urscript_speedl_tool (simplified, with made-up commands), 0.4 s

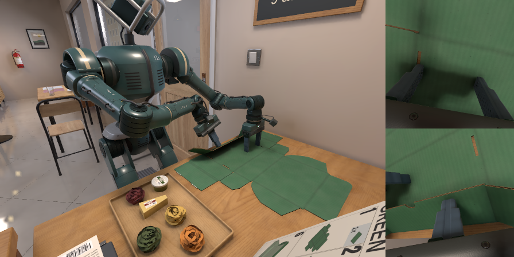R 103 383 710, 49 86 -13, -74 33 -59, 0. L 272 420 748, 4 100 -5, -77 0 -63, 80. Base. Camera 1235, -1 40 92, 100 2 0

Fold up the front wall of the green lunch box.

right: speedl(in_tool([-0.144, 0.001, -0.091, -0.27, 0.00, -0.10]), a=5)
right: rq_move(254)
left: speedl(in_tool([0.000, 0.000, 0.000, 0.00, 0.00, 0.00]), a=5)
left: rq_move(70)
set_base([0.000, 0.000, 0.000])
